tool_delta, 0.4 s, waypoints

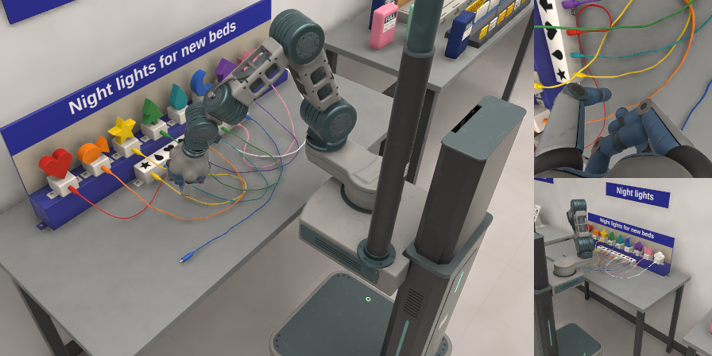R -229 957 1022, -30 94 18, 11 22 -97, 17, tips 0 -39 157, -16 0 127, 0 -3 144, 22 0 96. Base. Camera 1056, 0 67 74, 100 0 0

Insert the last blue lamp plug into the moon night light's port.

R525606500505486451485t500499500i499500500m500490492r501500502 B500500500
